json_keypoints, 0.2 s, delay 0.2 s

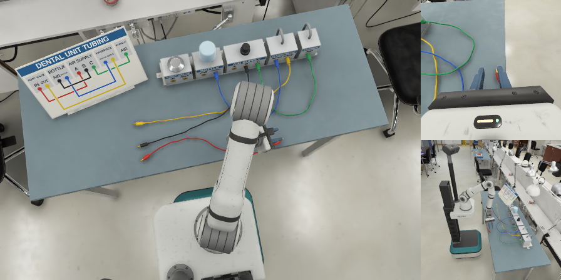R 371 -290 67, 13 -77 -63, -99 -17 0, 30. Base. Camera 108 18 1367, 21 -3 -98, -16 -99 0
{"arm": {"points": [355.4, -197.5, 142.0, 395.6, -285.4, 66.7, 346.7, -293.7, 66.7]}, "base": [0.0, 0.0, 0.000]}

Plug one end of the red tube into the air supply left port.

{"arm": {"points": [337.5, -189.7, 134.6, 373.1, -279.6, 59.3, 323.9, -285.4, 59.3]}}
